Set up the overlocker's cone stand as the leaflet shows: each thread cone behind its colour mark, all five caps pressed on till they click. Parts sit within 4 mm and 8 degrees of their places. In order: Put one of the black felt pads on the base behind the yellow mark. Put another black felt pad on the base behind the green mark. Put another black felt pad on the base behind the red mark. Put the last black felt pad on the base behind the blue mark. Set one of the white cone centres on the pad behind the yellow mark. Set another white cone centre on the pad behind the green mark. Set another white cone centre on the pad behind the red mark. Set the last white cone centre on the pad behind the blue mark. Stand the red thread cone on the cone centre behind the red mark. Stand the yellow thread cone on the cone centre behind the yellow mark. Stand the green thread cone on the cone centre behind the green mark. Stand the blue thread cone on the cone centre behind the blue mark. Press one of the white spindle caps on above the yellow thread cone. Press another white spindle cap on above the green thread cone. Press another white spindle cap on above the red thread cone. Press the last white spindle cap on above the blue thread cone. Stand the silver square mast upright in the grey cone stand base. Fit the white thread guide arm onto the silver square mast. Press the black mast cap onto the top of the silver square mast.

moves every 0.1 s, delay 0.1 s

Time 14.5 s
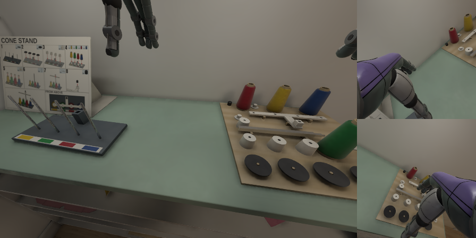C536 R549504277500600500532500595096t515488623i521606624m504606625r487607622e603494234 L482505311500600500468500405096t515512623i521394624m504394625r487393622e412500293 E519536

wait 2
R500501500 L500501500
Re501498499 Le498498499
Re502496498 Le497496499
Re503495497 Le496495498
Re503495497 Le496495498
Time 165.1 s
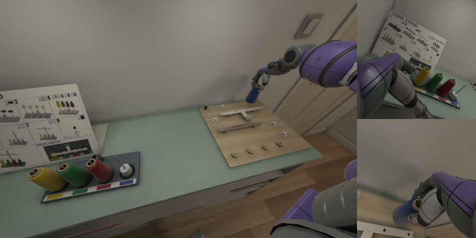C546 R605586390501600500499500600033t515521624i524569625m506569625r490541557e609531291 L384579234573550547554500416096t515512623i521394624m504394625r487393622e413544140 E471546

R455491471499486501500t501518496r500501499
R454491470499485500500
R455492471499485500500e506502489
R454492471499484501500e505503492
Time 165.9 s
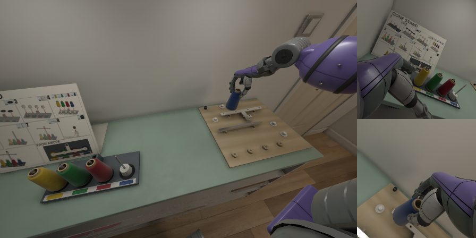C546 R566578365500600501457500590033t515521624i524569625m506569625r490543556e616530280 L384579234573550547554500416096t515512623i521394624m504394625r487393622e413544139 E471546

R454492471499485500500
R454492472500485500500
R454492471500485500500
R455491471499485500500
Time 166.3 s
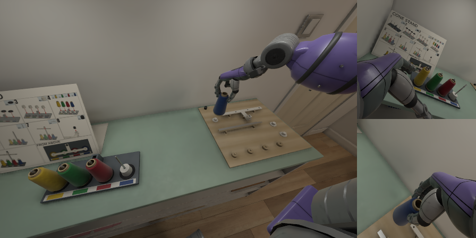C546 R549575354500600500440500580033t515521624i524569625m506569625r490543556e615530282 L384579234573550547554500416096t515512623i521394624m504394625r487393622e413544140 E471546

R456491472499485501500
R454491472499485501500
R455492472499486500500
R455491472500486500500
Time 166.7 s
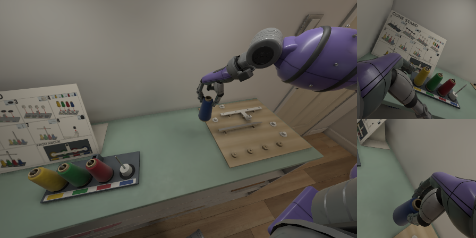C546 R527570341500600500422500563033t515521624i524569625m506569625r490543556e611529289 L384579234573550547554500416096t515512623i521394624m504394625r487393622e413544140 E471546

R455491472500485501500e479495527
R455491471500485501500e475492528
R455491472500485500500e471491529
R455492471499485500500e467492529
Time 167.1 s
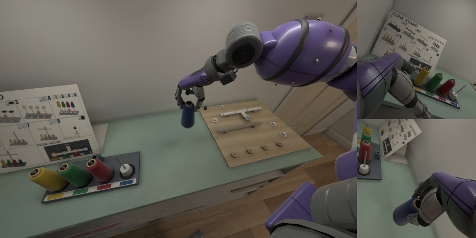C546 R507567329500600500410500544033t515521624i524569625m506569625r490543556e601528301 L384580234573550547554500416096t515512623i521394624m504394625r487393622e413544140 E471546

R456491472499486500500
R456491472500486501500
R456492472500485501500
R455492472500485500500e454490522
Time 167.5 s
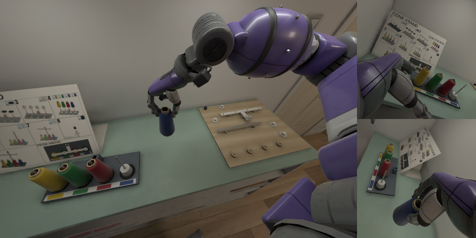C546 R487563316500600500403500524033t515521624i524569625m506569625r490543556e585525314 L384580234573550547554500416096t515512623i521394624m504394625r487393622e413544140 E471546

R454492472500485500500
R454492472500485501500
R455495471500486501500
R456498471500486501500e447495507
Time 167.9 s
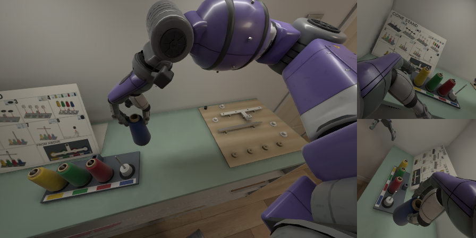C546 R468560304500600500400500501033t515521624i524569625m506569625r490543556e564521322 L384579234573550547554500416096t515512623i521394624m504394625r487393622e413544140 E471546

R462503476500488501500e458497504
R474508484499491501500
R486509491499495500500
R495505497
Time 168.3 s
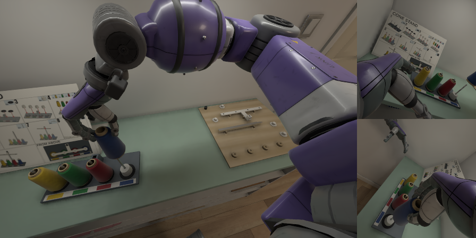C546 R452561294500600500401500484033t515521624i524569625m506569625r490543556e546520324 L384579234573550547554500416096t515512623i521394624m504394625r487393622e413544140 E471546

hold
hold
hold
R501509500
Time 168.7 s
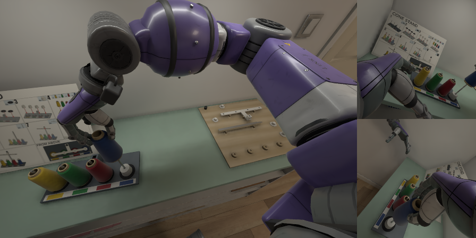C546 R451562293500600500402500482033t515521624i524569625m506569625r490543556e544521324 L384579234573550547554500416096t515512623i521394624m504394625r487393622e413544139 E471546

R500519500
R500531501
R500539501
R500544500
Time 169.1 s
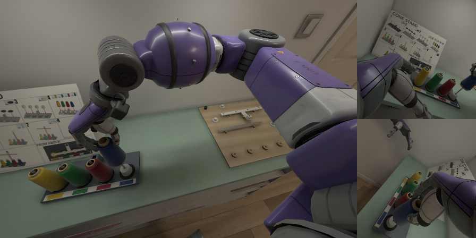C546 R451572293500600499402500482033t515521624i524569625m506569625r490543556e544525325 L384579234573550547554500416096t515512623i521394624m504394625r487393622e413544139 E471546

R500542500e501521500
R500537499e499518499
R500529500e500514499
R500521500
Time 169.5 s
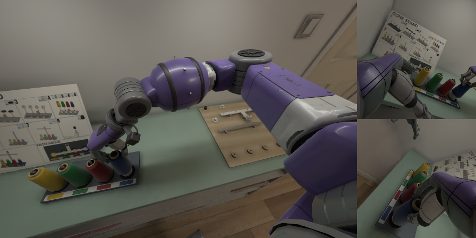C546 R451590293501600499402500482033t515521624i524569625m506569625r490543556e544535325 L384579234573550547554500416096t515512623i521394624m504394625r487393622e413544140 E471546

R500514500
R500507500
hold
hold
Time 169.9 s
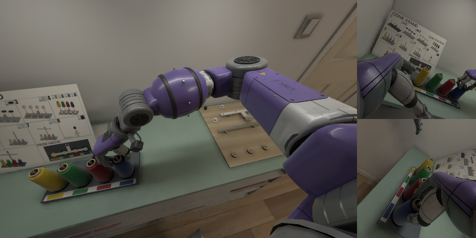C546 R451595293500600499402500482033t515521624i524569625m506569625r490543556e544539324 L384579234573550547554500416096t515512623i521394624m504394625r487393622e413544140 E471546

hold
R500500500500499500500t500509498i499495499m500496499
R500500500500498500500t499500500i500499500m500499500
R500500500500498500500t500499500i500501500m500501500
R500500500500498500500t500499500i500502500m500502500
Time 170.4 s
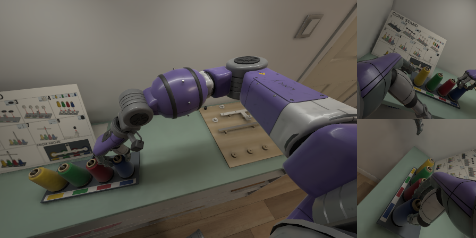C546 R450595293500600500402500480035t515519624i524570626m506569625r490543556e544539324 L384579234573550547554500416096t515512623i521394624m504394625r487393622e413544140 E471546

R500500500500498500500t500499500i500503500m500502500
R500498500500498500500t500498500i500503500m500503500
R500487500t500493500i500509500m500509500r500499504
R501475500t500495500r500497506
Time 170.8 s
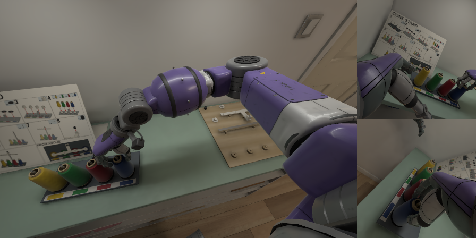C546 R451594293500600500403500478041t515518624i524574626m506573625r490543556e544538324 L384579234573550547554500416096t515512623i521394624m504394625r487393622e413544140 E471546

R504463502500502500500i500505500r500498507
R509459507500503500500r500499506e512475501
R524475517500503500500
R538495526r500500502
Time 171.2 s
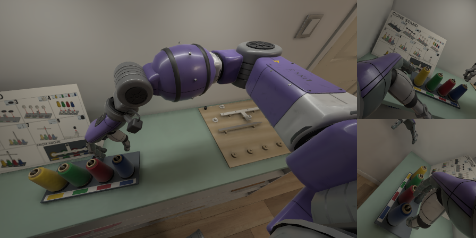C546 R452581295500600500402500480052t515513624i524580626m506580625r490540563e546531325 L384579234573550547554500416096t515512623i521394624m504394625r487393622e413544140 E471546

R546507531r500500501
R546510532r500500501
R544511531e545504486
R544512531e544502483
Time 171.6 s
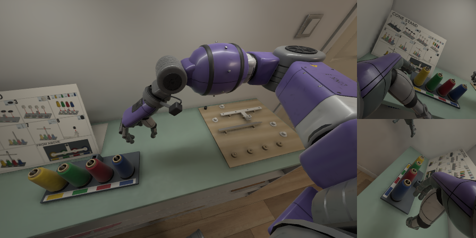C546 R473581309500600500402499481052t515513624i524580626m506580625r490540566e568532321 L384579234573550547554500416096t515512623i521394624m504394625r487393622e413544139 E471546

R545512531500499499500
R545513531
R544513531
R544512531
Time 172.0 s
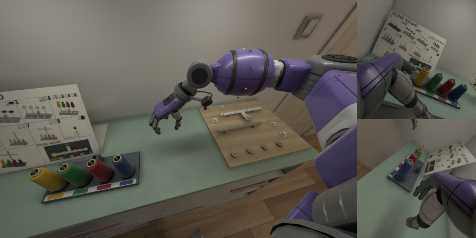C546 R492587322500600499402500480052t515513624i524580626m506580625r490540566e585534313 L384580234573550547554500416096t515512623i521394624m504394625r487393622e413544140 E471546

R545512532501499500500
R544512531
R544512531
R544512531
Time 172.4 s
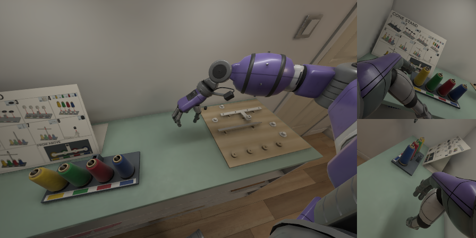C546 R512593336499600500402499480052t515513624i524580626m506580625r490540566e596535306 L384580234573550547554500416096t515512623i521394624m504394625r487393622e413544140 E471546

R544512531500499499500
R545513531
R544514531e501498500
R545515532e498500502
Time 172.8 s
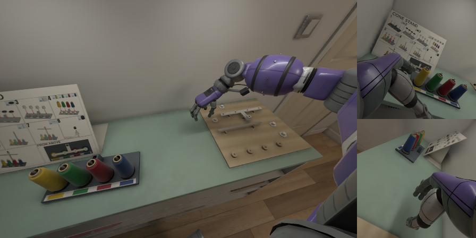C546 R529597347500600500402500479052t515513624i524580626m506580625r490540566e600536302 L384580234573550547554500416096t515512623i521394624m504394625r487393622e413544140 E471546

R542516531501499500500
R540521527
R529521520
R518518513
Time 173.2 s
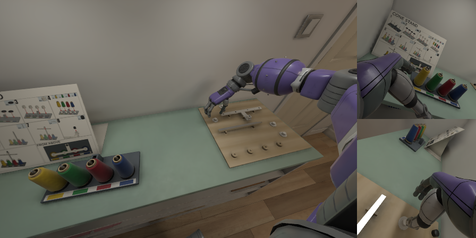C546 R547604360499600500402499478052t515513624i524580626m506580625r490540566e598538304 L384579234573550547554500416096t515512623i521394624m504394625r487393622e413544140 E471546

R508511506
hold
hold
hold
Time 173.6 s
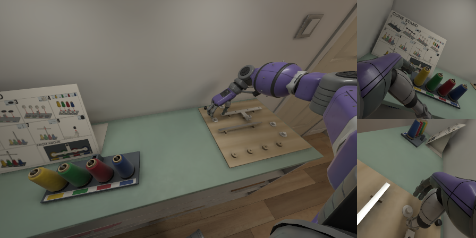C546 R553609363500600500403500478052t515513624i524580626m506580625r490540566e596540306 L384579234573550547554500416096t515512623i521394624m504394625r487393622e413544140 E471546

R499509501t500503500i500497500m500497500
R499517501t500505500i500495500m500495500
R499519501t500505500i500495500m500495500
R499515501t500504500i500494500m500495500
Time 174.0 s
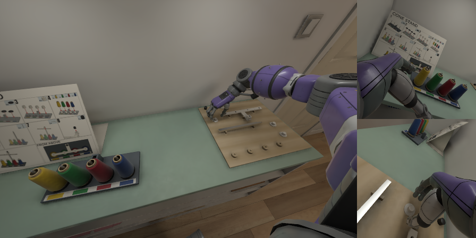C546 R552614363500600500403500478045t515516624i524577626m506576625r490540566e594541306 L384579234573550547554500416096t515512623i521394624m504394625r487393622e413544140 E471546

R500509500t500504500i500494500m500495500
Rt500504500i500494500m500495500
Rt500504500i500494500m500495500
Rt500504500i500494500m500495500
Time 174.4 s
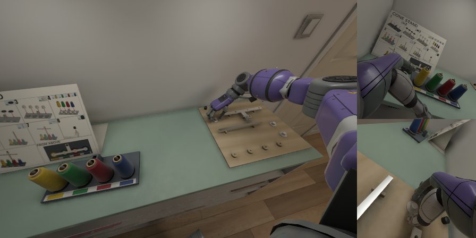C546 R552617364500600500403500478033t515521624i524569626m506570625r490540566e593543307 L384579234573550547554500416096t515512623i521394624m504394625r487393622e413544140 E471546

Rt500504500i500494500m500495500
Rt500505500i500494500m500495500
Rt500505500i500494500m500495500
Rt500505500i500493500m500495500
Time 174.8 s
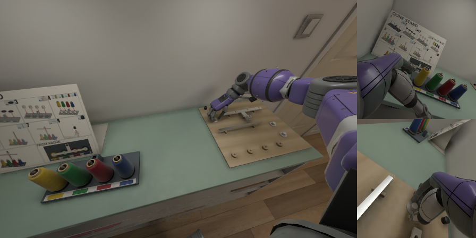C546 R552617364500600500402500478021t515526625i524562626m506564626r490540566e593543307 L384579234573550547554500416096t515512623i521394624m504394625r487393622e413544140 E471546

Rt500505500i500493500m500495500
Rt500505500i500493500m500494500
Rt500501500i500498499m500494500
Rt500499500m500494500
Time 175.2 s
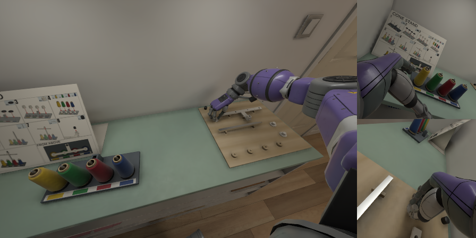C546 R552617364500600500402500478010t515531625i524555627m506557626r490540566e593543307 L384579234573550547554500416096t515512623i521394624m504394625r487393622e413544140 E471546

Rt500506499i499495499m500499499
Rt501512497i499492499m500498498r500500498
Rt501514496i499492498r500500497
Rt501512497m500496498r500500497
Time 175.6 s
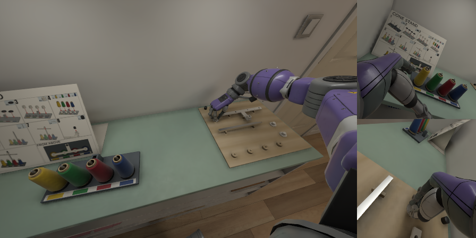C546 R552617364500600500402500478008t515532625i525553626m506556626r490540565e593543307 L384579234573550547554500416096t515512623i521394624m504394625r487393622e413544140 E471546

Rt501510497r500500497
R499499500r500500497
R499491500t502510497r500500497
R497482499499500500500
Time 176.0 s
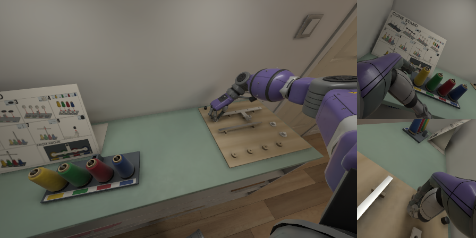C546 R552617364500600500402500478007t515532624i525552626m506556626r490540561e593543307 L384579234573550547554500416096t515512623i521394624m504394625r487393622e413544140 E471546

R485477492t502511497m499495497r500501497
R471477485e509487494
R460480480e507489495
R454485476i497494497r500501498e503493498
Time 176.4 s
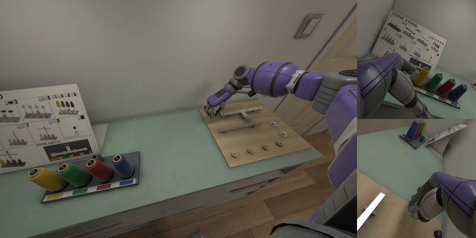C546 R544607359500600500402500478007t515532624i525552626m506556625r490541558e596539305 L384579234573550547554500416096t515512623i521394624m504394625r487393622e413544139 E471546

R452488475t502512496i497493497
R452489475500501500500t502514496m500495498r500501499
R452490475t502513496r500501500
R452490475
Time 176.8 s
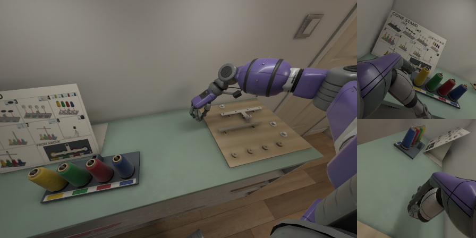C546 R523601349501600500402501479006t515532624i524552626m506556625r490542556e596537306 L384579234573550547554500416096t515512623i521394624m504394625r487393622e413544139 E471546

R452490476i498492497e486498511
R452490476e481497514
R451490474e478498515
R452491475e476498515
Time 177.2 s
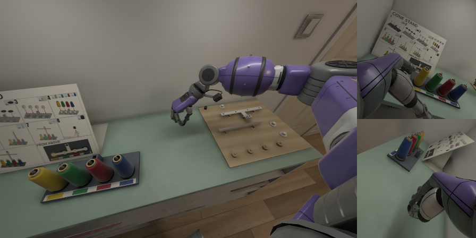C546 R502597338501600500402501479006t515532624i525552626m506556625r490543556e589536311 L384579234573550547554500416096t515512623i521394624m504394625r487393622e413544140 E471546

R451491475500501501500e471498516
R452490475e467497516
R452490475e466496515
R453491476e462496514
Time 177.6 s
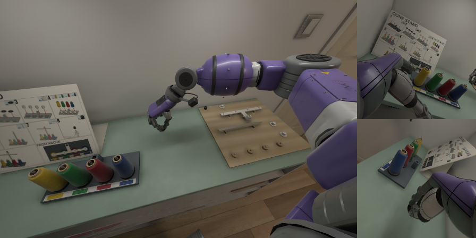C546 R480593327500600500402500480006t515532624i525552626m506556625r490543556e577535318 L384579234573550547554500416096t515512623i521394624m504394625r487393622e413544140 E471546

R452490476e460497512
R453490476500501500500e457495510
R452490475i497492497e454493508
R452491475t502513496e452494504
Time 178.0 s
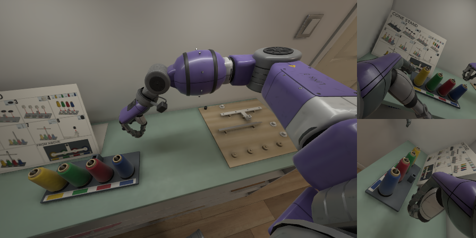C546 R459589317501600500402501480006t515532624i525552626m506556625r490543556e558533324 L384579234573550547554500416096t515512623i521394624m504394625r487393622e413544139 E471546

R452490475e452494501
R453490476e453494498
R452491475e450495494
R451489475500501501500e449493490
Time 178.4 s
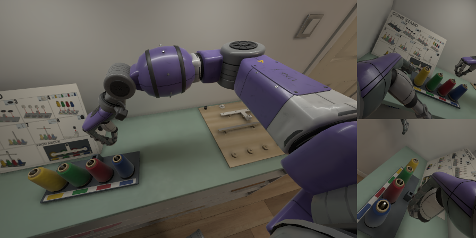C546 R439585306501600500402501480006t515532624i524552626m506556625r490543556e537531324 L384579234573550547554500416096t515512623i521394624m504394625r487393622e413544139 E471546

R451490474e450494487
R452492476e453497484
R452491476e454498480
R452492476e455498476
